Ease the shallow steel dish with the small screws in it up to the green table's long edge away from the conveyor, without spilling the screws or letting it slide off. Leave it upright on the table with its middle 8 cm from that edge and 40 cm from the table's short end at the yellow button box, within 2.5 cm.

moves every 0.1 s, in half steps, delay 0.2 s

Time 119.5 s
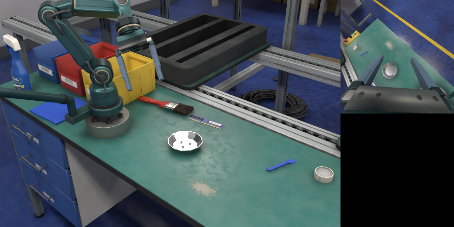C531 R478618487526576441405530497080

hold
R505506503500502502500
R514514508503506504500
R532532516503512507500
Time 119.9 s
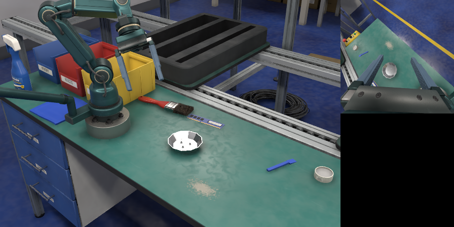C531 R478619487526576441405530497080

R550552525506518509500
R566570534506522511500
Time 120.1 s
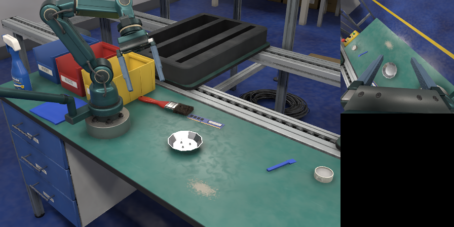C531 R479620488523577441404528500080

R573582539507524513500
R575590543505526513500
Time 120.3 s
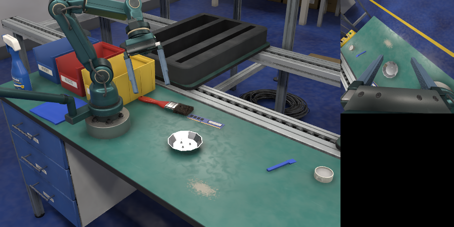C531 R484625491517579441403525506080

R576592545505526513500
R576594547504528511500
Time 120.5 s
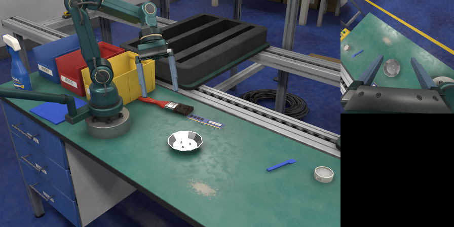C531 R490632494510580441403521513080

R578594548504528511500
R576594549505532513500
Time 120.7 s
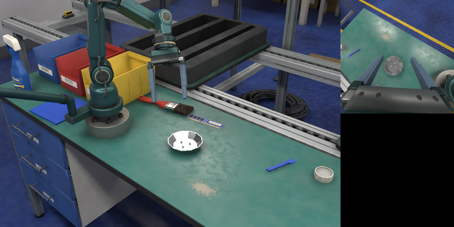C531 R496639497502581441404517520080

R574592549505534515500
R564588549505534515500
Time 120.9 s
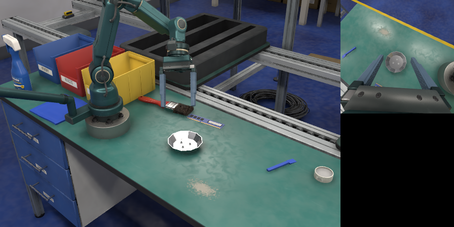C531 R502647501494581442405513529080

R552580547507532517500
R536566542509526515500
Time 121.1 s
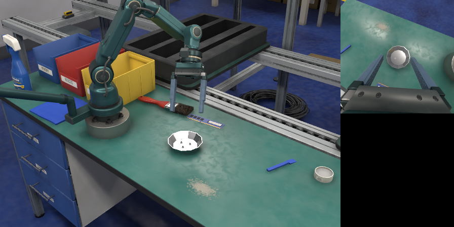C531 R508654505484581444408509538080

R522546532508518511500
R512528520505510507500
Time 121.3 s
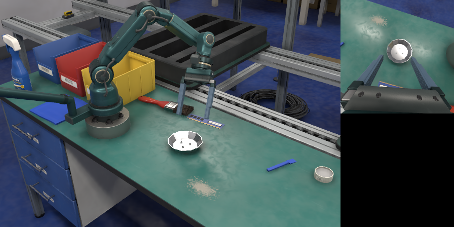C531 R511660509476581447411503546080

R506514511
hold
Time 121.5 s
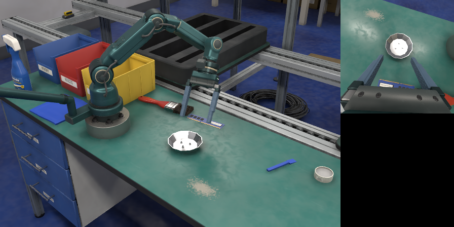C531 R513662511472581449413500549080

hold
hold
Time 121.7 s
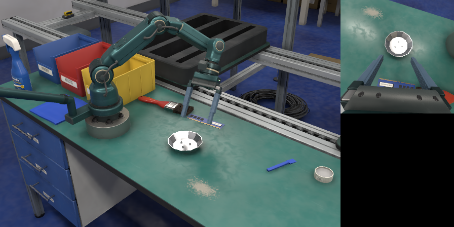C531 R513663511471581450413500550080

R500502500
R492514500500500498500
R485530497
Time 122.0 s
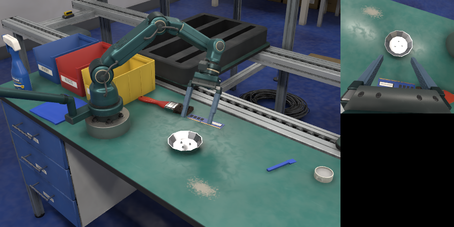C531 R513663511471581450413500550080

R480548493
R482558489
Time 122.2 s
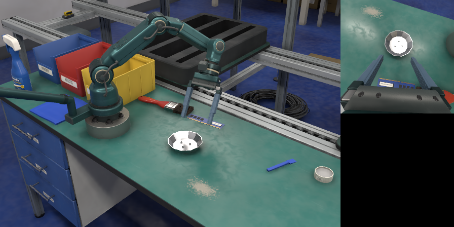C531 R512664511471581450413500550080

R484552481
R488538470
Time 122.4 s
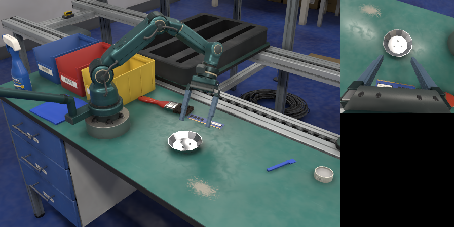C531 R511668511471581450413500550080

R491522461
R492510457
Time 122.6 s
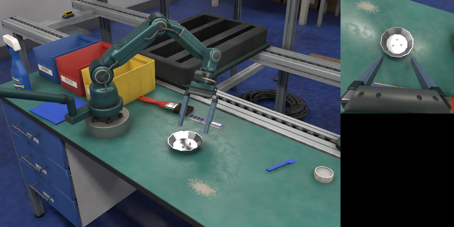C531 R510673509471581450413500550080

R493504450
R492500445498500500500
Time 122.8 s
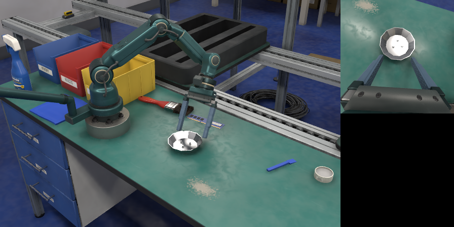C531 R509674506471582450413500550080

R491500439
R490500435
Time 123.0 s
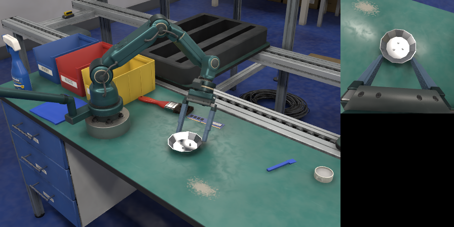C531 R508675502471582450413500550080

R489500431496500501500
R489500431
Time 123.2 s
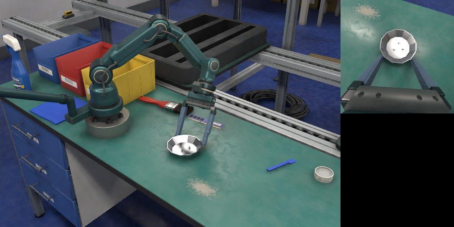C531 R508675497471581449414500550080

R489498429496500503500
R489498429
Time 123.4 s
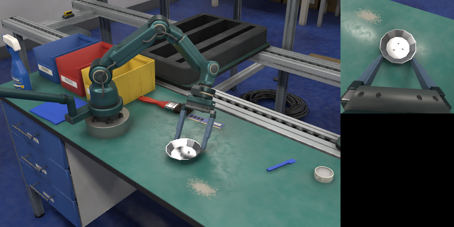C531 R507675492471581449413501550080

R489498429
R489500429496500501500
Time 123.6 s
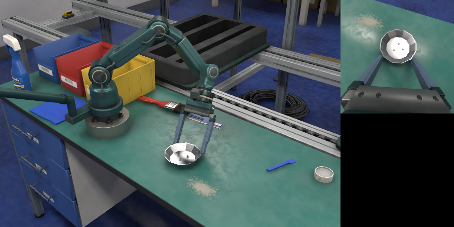C531 R506674486470580448414500550080

R489500429
R489500431496500501500
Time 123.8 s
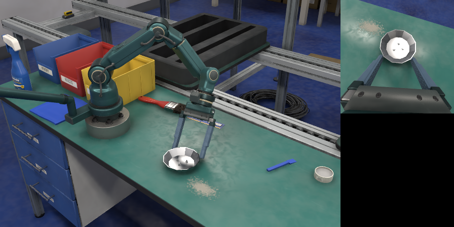C531 R505674480470580448414500550080

R490500435
R491500443
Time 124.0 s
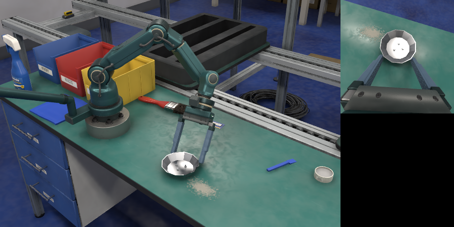C531 R504674475470580447414501550080

R493500454
R496500468498500500500
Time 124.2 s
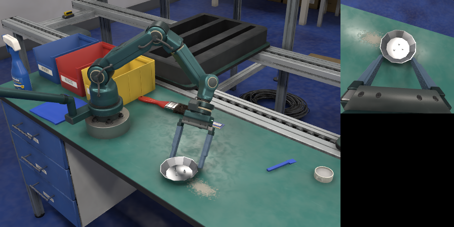C531 R503674469470579447414501551080

hold
hold
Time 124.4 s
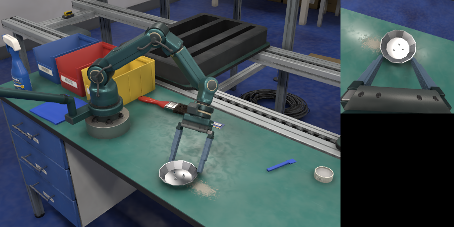C531 R503675466470579447414501551080

hold
hold
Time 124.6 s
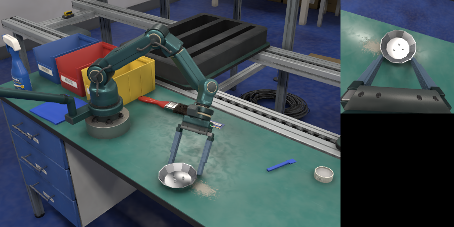C531 R502675464469579447414501550080

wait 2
R506494509
R510484521
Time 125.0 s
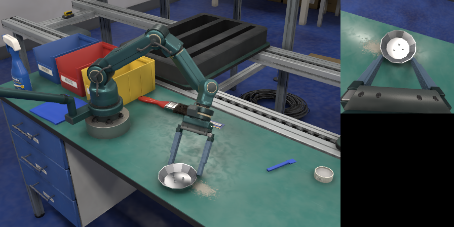C531 R502674464469579446414501550080

R517462535
R521438547
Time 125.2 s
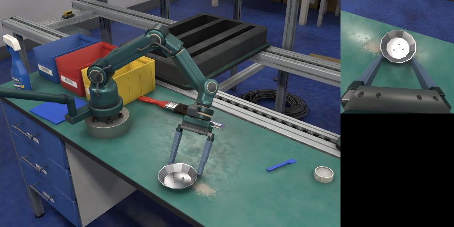C531 R503673466469579446414501551080

R514416550
R503402546
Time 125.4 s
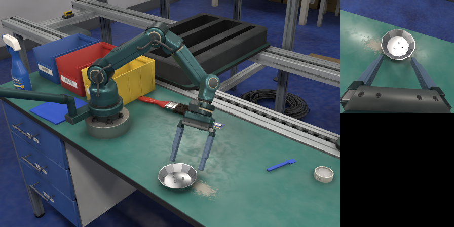C531 R505670469470579446414501550080

R489402539
R482410532500500502500
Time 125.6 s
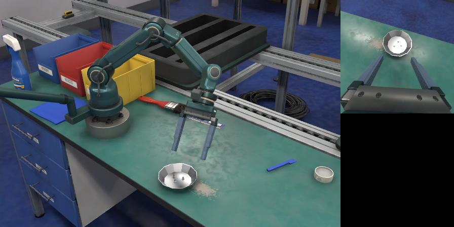C531 R505662473470579446414501550080

R480432524
R483452517
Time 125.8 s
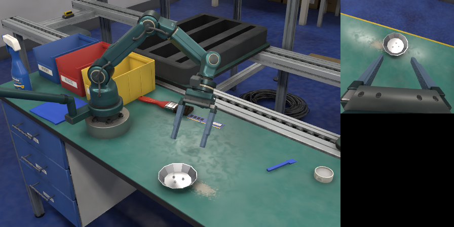C531 R504654475470579446413501550080

R490474510
hold
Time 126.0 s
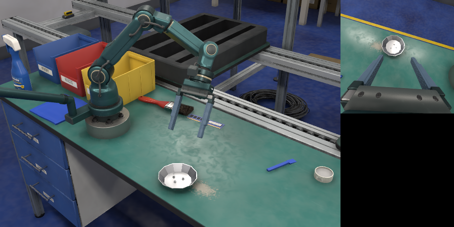C531 R503650477470579446413501550080

hold
hold
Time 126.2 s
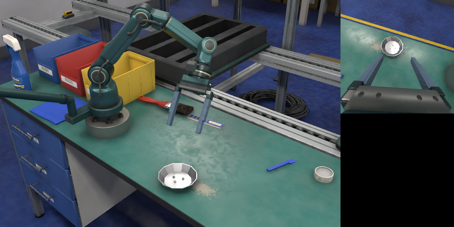C531 R502648478469579446413500550080

hold
hold
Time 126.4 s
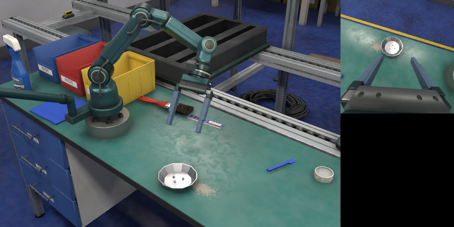C531 R502648478469579446414500550080

hold
hold
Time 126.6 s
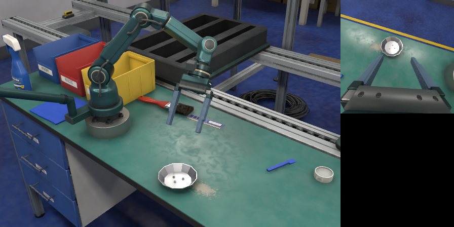C531 R502648478469579446414500550080

hold
hold
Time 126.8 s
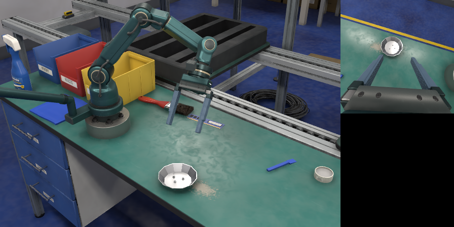C531 R502648478469578446414500550080

hold
hold
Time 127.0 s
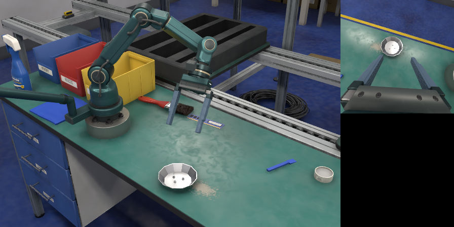C531 R502648478469578446414500550080

done
